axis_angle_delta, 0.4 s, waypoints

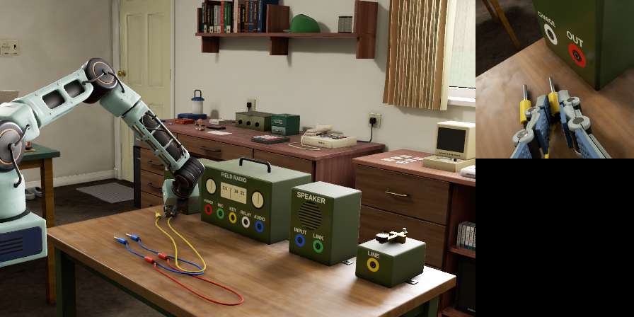R 661 243 24, 31 72 -61, 92 -40 0, 12. Base. Camera -381 -1200 541, 66 73 -19, 74 -67 2

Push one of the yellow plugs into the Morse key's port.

position: -0.8 -2.9 3.9; rotation: 0.01 -0.01 -1.00 5.2; gripper: 0.0
